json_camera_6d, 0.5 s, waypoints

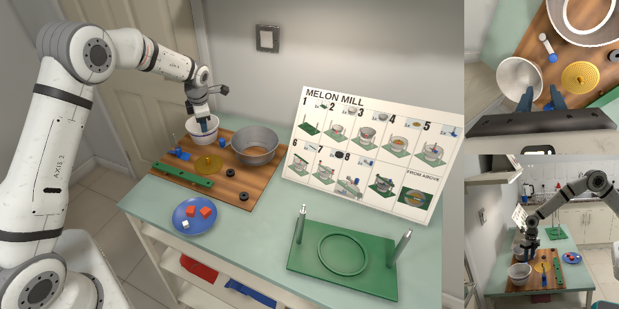R -104 -106 996, 3 59 81, 26 77 -58, 34. Base. Camera 693, -8 -74 -66
{"arm": {"position": [-0.104, -0.106, 0.996], "rotation": [0.965, -0.230, 0.129, 0.262, 0.774, -0.576], "gripper": 0.034}, "base": [0.000, 0.000, 0.000]}

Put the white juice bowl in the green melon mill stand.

{"arm": {"position": [-0.099, -0.076, 1.036], "rotation": [0.964, -0.231, 0.128, 0.262, 0.777, -0.573], "gripper": 0.034}, "base": [0.000, 0.000, 0.000]}
